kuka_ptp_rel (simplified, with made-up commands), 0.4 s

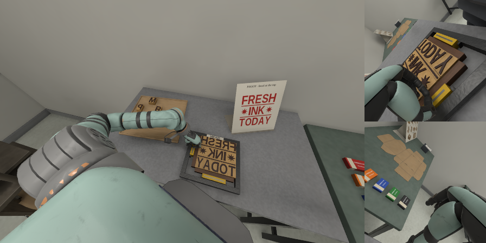R joints 120 92 -119 119 -141 116 -94, 398 -423 1166, 0 0 -100, 16 -99 0, 53, tips 12 -5 105, 13 84 105, 5 36 62. L joints 16 57 -37 126 84 -68 -2, 319 168 923, 0 1 -100, -33 94 1, 0, tips 14 -30 91, 16 -42 91, 5 -36 62. Torso joints 348. Base. Head 35 50. Camera 73 44 1472, 50 37 -78, 58 -81 -2

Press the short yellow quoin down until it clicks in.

R: GRIP(53.5)
L: PTP_REL {A1 -1.17, A2 -1.09, A3 -0.38, A4 -1.89, A5 -1.15, A6 1.71, A7 -2.73}
L: GRIP(0.1)
L: SET_thumb({thumb_x -0.1, thumb_y -2.9, thumb_z 0.2})
L: SET_index({index_x 0.3, index_y 1.4, index_z -0.8})
